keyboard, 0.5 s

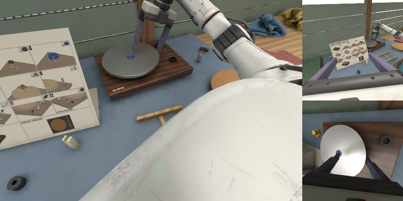R -18 323 567, -33 94 -13, 85 35 38, 106. L -380 74 -92, 2 35 94, 100 -3 -1, 128. Base. Head -45 50. Camera 422, 0 77 64, 100 0 0

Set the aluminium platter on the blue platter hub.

R> d42 r19 w2 e3 j2 x11
